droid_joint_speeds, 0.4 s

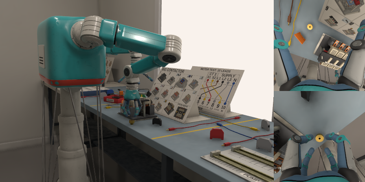R joints 73 37 -99 122 64 -70 -78, 282 -117 56, 0 0 -100, -100 -7 0, 46, tips 0 -30 123, 29 0 123, 0 29 123, -30 0 123. L joints 67 42 -65 104 -103 92 56, 433 145 172, 1 0 -100, 96 -28 1, 126, tips 0 102 103, 102 0 103, 0 -101 103, -101 0 104. Torso joints 538. Base. Camera -297 -1329 381, 44 88 -15, 89 -45 0

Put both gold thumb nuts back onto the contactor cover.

[0.00, 0.00, 0.00, 0.00, 0.00, 0.00, 0.00, 0.64, 0.000, 0.000, 0.000, 0.000, 0.000, 0.000, 0.000, 0.000, 0.000, 0.000, 0.000, 0.000, -0.30, 0.21, 0.09, -0.15, -0.15, -0.13, 1.14, 0.00, 0.000, 0.000, 0.000, 0.000, 0.000, 0.000, 0.000, 0.000, 0.000, 0.000, 0.000, 0.000, 0.000, 0.000, 0.000, 0.000]
